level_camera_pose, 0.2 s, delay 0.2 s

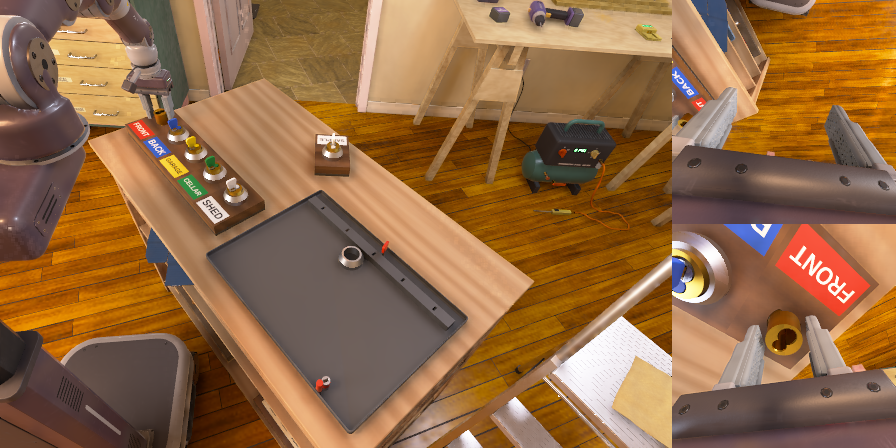R -446 693 980, 0 100 0, -100 0 2, 45. L -673 455 715, 0 100 0, -99 0 -12, 94. Base. Camera 1555, 6 76 65, 100 -7 0
R388673495500600500400500502045 L332614429500600500401500488094 B500500500

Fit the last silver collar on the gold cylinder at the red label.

R389670495
